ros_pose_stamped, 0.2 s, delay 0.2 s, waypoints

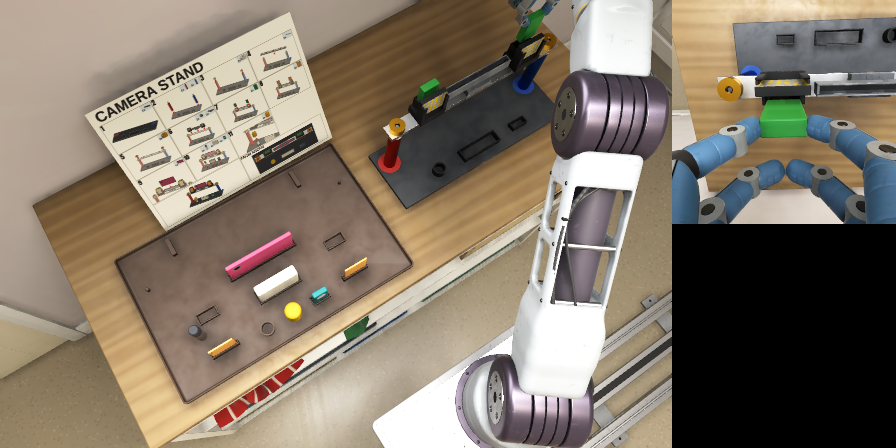R 835 -428 283, 1 0 -100, 1 100 0, 31, tips 18 -23 147, 18 24 147, -18 9 143, -18 -8 142. Camera 418 272 1097, 29 -19 -94, -54 -84 0
pose: {position: {x: 0.8347, y: -0.4282, z: 0.2825}, orientation: {x: 0.006, y: 1.000, z: 0.001, w: 0.004}}
gripper: {position: 0.0308}
thumb: {thumb_x: 0.0183, thumb_y: -0.0232, thumb_z: 0.1467}
index: {index_x: 0.0184, index_y: 0.0236, index_z: 0.1466}
middle: {middle_x: -0.0184, middle_y: 0.0089, middle_z: 0.1425}
ring: {ring_x: -0.0184, ring_y: -0.0075, ring_z: 0.1422}

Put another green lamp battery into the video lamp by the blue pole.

pose: {position: {x: 0.8350, y: -0.4284, z: 0.2768}, orientation: {x: 0.002, y: 1.000, z: 0.002, w: 0.001}}
gripper: {position: 0.0160}
thumb: {thumb_x: 0.0183, thumb_y: -0.0120, thumb_z: 0.1434}
index: {index_x: 0.0184, index_y: 0.0078, index_z: 0.1420}
middle: {middle_x: -0.0184, middle_y: 0.0088, middle_z: 0.1426}
ring: {ring_x: -0.0184, ring_y: -0.0074, ring_z: 0.1423}
